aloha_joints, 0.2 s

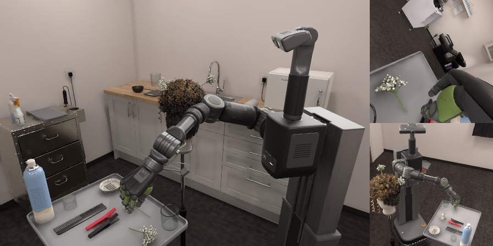R joints 109 6 69 65 87 46 -162, 622 128 1077, 24 -16 -96, 72 69 6, 12, tips 16 32 113, 18 69 113, 6 50 71, -12 46 64, -26 44 58. Torso joints 845. Camera 575 769 1601, -16 -92 -37, -99 17 0
[1.894, 0.102, 1.205, 1.130, 1.520, 0.797, -2.826, 0.14, 0.016, 0.032, 0.113, 0.018, 0.069, 0.113, 0.006, 0.050, 0.071, -0.012, 0.046, 0.064, -0.026, 0.044, 0.058, 0.845]

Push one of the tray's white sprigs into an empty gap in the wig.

[1.880, 0.098, 1.197, 1.120, 1.509, 0.776, -2.844, 0.14, 0.016, 0.032, 0.113, 0.018, 0.069, 0.113, 0.006, 0.050, 0.071, -0.012, 0.046, 0.064, -0.026, 0.043, 0.058, 0.845]
